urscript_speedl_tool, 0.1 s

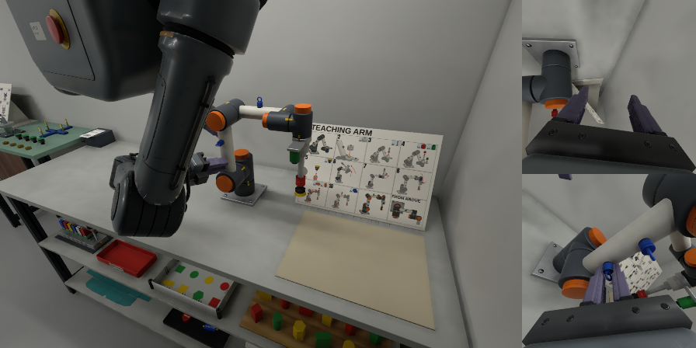R -144 391 737, 71 21 67, 45 -87 -20, 17. L -171 374 1021, 75 66 -3, 32 -32 89, 72. Base. Camera 585, -2 51 86, 100 5 0

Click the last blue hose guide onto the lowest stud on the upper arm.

speedl(in_tool([0.000, -0.001, 0.000, -0.05, 0.00, 0.01]), a=5) # right
rq_move(169) # right
speedl(in_tool([0.000, 0.000, 0.000, 0.00, 0.00, 0.00]), a=5) # left
rq_move(61) # left
set_base([0.000, 0.000, 0.00])
